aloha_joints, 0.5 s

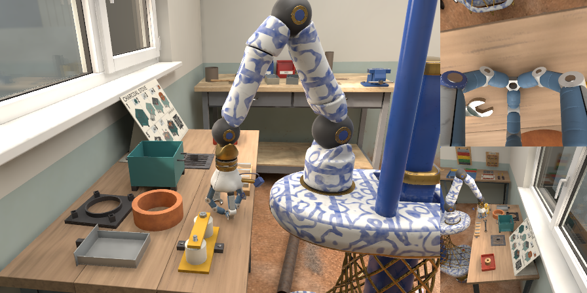R joints -23 19 -1 136 1 24 -31, 351 115 -1, 0 0 -100, 63 78 0, 14, tips 0 -16 132, 12 7 133, -13 7 133. Torso joints 514. Base. Camera 251 930 523, 13 -92 -36, -99 -13 -2
[-0.399, 0.335, -0.025, 2.379, 0.020, 0.427, -0.538, 0.10, 0.000, -0.016, 0.132, 0.012, 0.007, 0.133, -0.013, 0.007, 0.133, 0.514, 0.000, 0.000, 0.000]

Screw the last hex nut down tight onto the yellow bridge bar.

[-0.402, 0.248, -0.027, 2.367, 0.013, 0.527, -0.530, 0.00, 0.000, -0.012, 0.130, 0.008, 0.004, 0.129, -0.008, 0.005, 0.129, 0.514, 0.000, 0.000, 0.000]
